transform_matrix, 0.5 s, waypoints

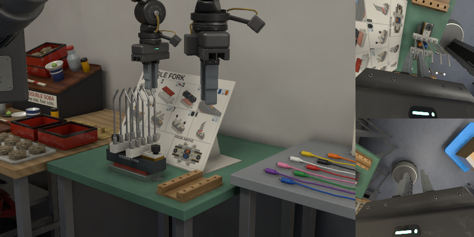R 441 -401 351, -1 0 -100, -17 -99 0, 28. L 503 184 268, 0 0 -100, -88 -47 0, 13. Base. Camera 65 -1295 549, 32 92 -24, 94 -33 0
right matrix: 0.985 -0.171 -0.006 0.441 -0.171 -0.985 0.002 -0.401 -0.006 -0.001 -1.000 0.351; gripper: 0.028
left matrix: 0.468 -0.884 0.002 0.503 -0.884 -0.468 -0.003 0.184 0.003 0.000 -1.000 0.268; gripper: 0.013
base: 0.000 0.000 0.000

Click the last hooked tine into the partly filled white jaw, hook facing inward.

right matrix: 0.985 -0.171 -0.005 0.440 -0.171 -0.985 0.002 -0.402 -0.006 -0.001 -1.000 0.351
left matrix: 0.468 -0.884 0.000 0.488 -0.884 -0.468 -0.001 0.235 0.001 0.001 -1.000 0.304
